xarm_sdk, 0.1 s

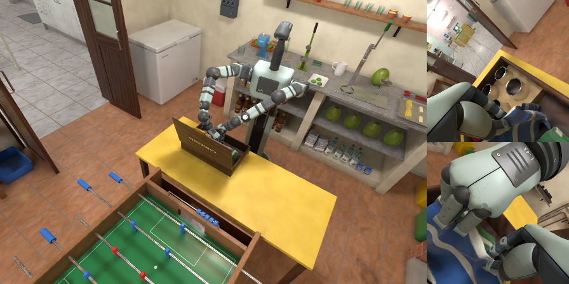R 566 -183 144, -1 0 -100, 15 99 0, 0, tips 14 30 105, 20 42 105, 3 43 106, -10 38 102. L 476 -172 145, 0 1 -100, 16 99 1, 0, tips 10 -30 105, 14 -42 105, 4 -43 105, -11 -38 102. Base. Camera 1625 212 1281, -66 -25 -71, -43 90 8
right.set_servo_cartesian([565.7, -183.5, 144.5, -179.9, -0.5, 171.6])
right.set_gripper_position(0)
right.move_thumb(14.0, 29.9, 105.4)
right.move_index(20.4, 41.9, 105.4)
right.move_middle(3.0, 43.1, 105.7)
right.move_ring(-10.3, 38.2, 102.2)
left.set_servo_cartesian([476.3, -171.7, 145.1, 179.6, 0.0, 170.5])
left.set_gripper_position(0)
left.move_thumb(10.1, -29.7, 105.1)
left.move_index(14.3, -41.5, 105.0)
left.move_middle(3.7, -42.6, 105.4)
left.move_ring(-10.5, -38.4, 102.0)
base.move(0.0, 0.0, 0.0)

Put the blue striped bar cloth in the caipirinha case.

right.set_servo_cartesian([569.5, -155.9, 122.5, -179.9, -0.4, 171.5])
right.move_thumb(14.3, 50.5, 97.6)
right.move_index(16.8, 31.2, 100.6)
right.move_middle(4.0, 36.7, 102.4)
right.move_ring(-10.1, 37.8, 101.7)
left.set_servo_cartesian([480.9, -143.8, 123.2, 179.6, 0.0, 170.5])
left.move_thumb(14.0, -49.0, 98.4)
left.move_index(16.8, -31.8, 101.0)
left.move_middle(4.1, -38.0, 102.6)
left.move_ring(-10.5, -38.2, 101.9)
base.move(0.0, -0.1, 0.0)
